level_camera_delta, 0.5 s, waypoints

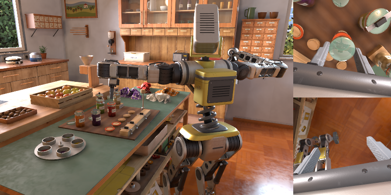R 577 327 1516, 0 100 0, 96 0 28, 110. L -232 403 1432, -10 99 -2, -19 0 98, 57. Base. Camera 555, 0 28 96, 100 -1 0

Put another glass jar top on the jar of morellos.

R500500500 L500535500500500500494 B500500500
